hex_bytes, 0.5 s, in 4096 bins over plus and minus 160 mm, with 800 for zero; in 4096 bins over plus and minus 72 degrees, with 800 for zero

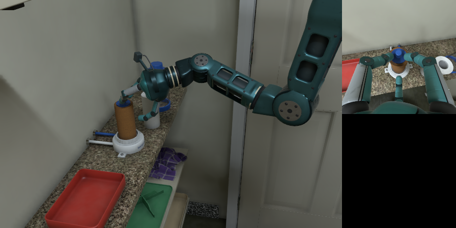R -146 437 849, -74 58 33, 62 40 67, 56, tips 0 -24 153, 19 11 153, -55 32 153. Base. Camera 608, -2 50 87, 100 5 0

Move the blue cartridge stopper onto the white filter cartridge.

8157F989F8008008009E4800800800800800800800800800800800800
